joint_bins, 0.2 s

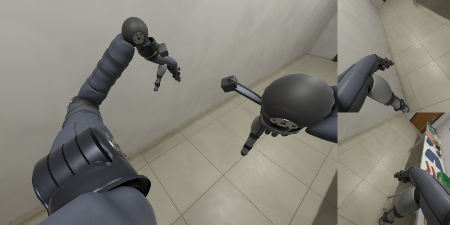R joints 109 6 -88 110 -107 96 -78, 432 81 350, 0 0 -100, 100 0 0, 96, tips 15 -12 123, 21 106 124, 4 106 125, -13 107 122, -28 104 102. L joints 13 69 28 120 75 -102 19, 415 440 370, 0 0 -100, -100 0 0, 96, tips 15 12 123, 21 -106 124, 4 -106 125, -13 -107 122, -28 -104 102. Torso joints 794. Base. Head 50 43. Camera 103 64 661, 47 56 -68, 76 -65 0

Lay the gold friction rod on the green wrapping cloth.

128 128 128 128 128 128 128 255 128 128 128 128 128 128 128 128 128 128 128 128 128 128 128 128 128 128 128 128 128 128 255 128 128 128 128 128 128 128 128 128 128 128 128 128 128 128 128 128 128 122 128 128
